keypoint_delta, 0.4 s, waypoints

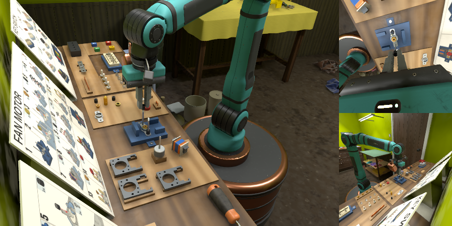R -46 472 717, 0 100 0, -91 0 -42, 11. Camera 565, 4 57 82, 100 -7 0

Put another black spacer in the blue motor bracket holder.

R499516500497499499505499503
